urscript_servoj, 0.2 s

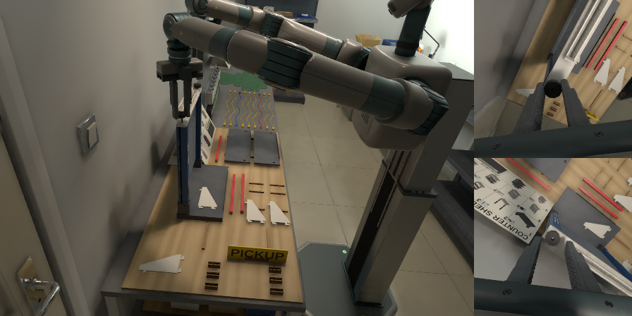R joints 104 19 -87 58 -83 103 -169, 753 -165 473, 0 0 -100, -47 88 0, 42. L joints 108 19 -102 61 108 -93 167, 750 153 443, 0 0 -100, -80 -60 0, 28. Torso joints 779. Base. Camera 550 1064 861, 1 -85 -53, -100 -6 7
servoj([1.8108, 0.3329, -1.5180, 1.0060, -1.4526, 1.7994, -2.9416]) # right
rq_move(171) # right
servoj([1.8888, 0.3292, -1.7889, 1.0594, 1.8854, -1.6179, 2.9207]) # left
rq_move(199) # left
set_torso([0.779])
set_base([0.000, 0.000, 0.0000])

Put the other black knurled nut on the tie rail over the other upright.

servoj([1.8102, 0.3322, -1.5182, 1.0044, -1.4528, 1.7990, -2.9427]) # right
servoj([1.8881, 0.3312, -1.7891, 1.0652, 1.8852, -1.6161, 2.9245]) # left
rq_move(218) # left
set_base([0.000, 0.000, 0.0002])
